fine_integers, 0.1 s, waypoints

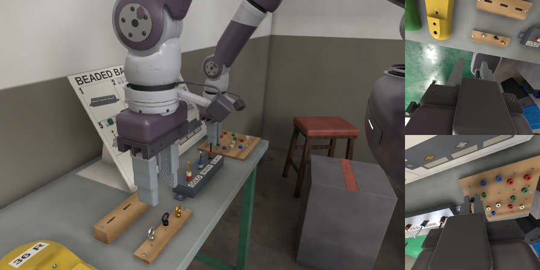R 523 -158 39, 1 0 -100, -9 -100 0, 11. L 416 269 159, 1 0 -100, 0 -100 0, 40. Base. Camera 206 540 389, 42 -82 -40, -89 -46 1
52347,-15777,3862,-31353,1485,-116,1094,41638,26905,15885,-31394,-13,-161,3988,0,0,0

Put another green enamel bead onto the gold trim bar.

52152,-14923,8113,-31354,1483,-80,0,41669,26911,15918,-31381,102,-217,3988,-6,67,-2
